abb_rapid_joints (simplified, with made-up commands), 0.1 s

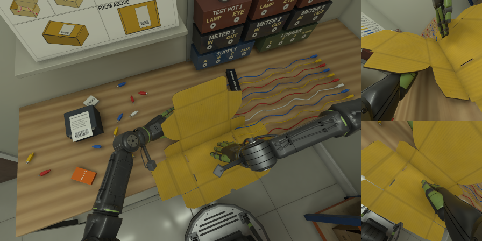R joints 88 24 -104 114 69 -78 92, 369 -33 871, -42 -2 -91, 91 3 -42, 28, tips 55 104 74, 26 140 101, 4 153 101, -18 146 97, -40 122 87. L joints 56 35 -63 67 105 -47 -72, 599 131 833, 26 -20 -95, -22 94 -26, 29, tips 55 -104 74, 27 -143 97, 4 -153 102, -18 -145 97, -40 -124 84. Torso joints 418. Base. Camera 309 168 1539, 41 -13 -90, -34 -94 -1
T_ROB_R: MoveAbsJ [88.2,24.3,-104.2,114.0,69.4,-77.7,91.6], v10, fine, tool0;
T_ROB_R: g_MoveTo 28.2;
T_ROB_R: Set_thumb [55.2,103.7,74.0];
T_ROB_R: Set_index [26.1,140.3,101.0];
T_ROB_R: Set_middle [4.3,153.5,101.4];
T_ROB_R: Set_ring [-17.7,145.6,97.1];
T_ROB_R: Set_little [-39.5,121.6,87.0];
T_ROB_L: MoveAbsJ [56.0,34.9,-62.7,66.8,105.1,-47.0,-71.8], v10, fine, tool0;
T_ROB_L: g_MoveTo 29.4;
T_ROB_L: Set_thumb [55.1,-103.7,74.2];
T_ROB_L: Set_index [26.6,-143.3,96.8];
T_ROB_L: Set_middle [4.1,-153.0,102.3];
T_ROB_L: Set_ring [-17.8,-145.0,97.3];
T_ROB_L: Set_little [-39.9,-123.8,84.4];
Set_torso [417.5];
Set_base [0.0,0.0,0.0];

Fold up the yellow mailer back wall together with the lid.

T_ROB_R: MoveAbsJ [88.1,24.2,-104.2,114.1,69.3,-77.7,91.6], v10, fine, tool0;
T_ROB_R: g_MoveTo 35.5;
T_ROB_R: Set_thumb [72.2,84.2,87.0];
T_ROB_R: Set_index [25.1,133.3,108.0];
T_ROB_R: Set_middle [4.3,146.0,108.9];
T_ROB_R: Set_ring [-17.2,143.4,99.9];
T_ROB_R: Set_little [-39.5,122.1,85.6];
T_ROB_L: g_MoveTo 29.3;
T_ROB_L: Set_thumb [55.1,-103.7,74.3];
T_ROB_L: Set_index [26.7,-143.2,96.8];
T_ROB_L: Set_middle [4.1,-153.1,102.5];
T_ROB_L: Set_ring [-17.9,-144.3,97.8];
T_ROB_L: Set_little [-40.1,-124.9,83.6];
Set_base [-0.1,-0.1,0.0];
